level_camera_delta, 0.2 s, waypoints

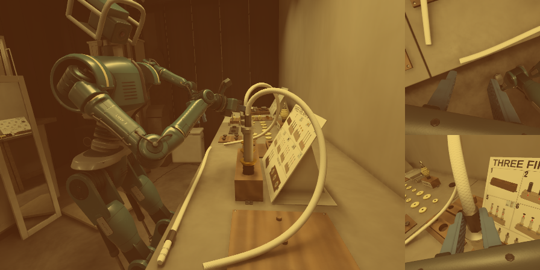R 171 131 991, 80 30 52, 55 -1 -84, 22. L -22 225 1333, 25 94 -24, -69 -1 -73, 48. Base. Camera 388, -2 23 97, 100 7 0

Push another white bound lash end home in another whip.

R509499500499500498479 B500500500
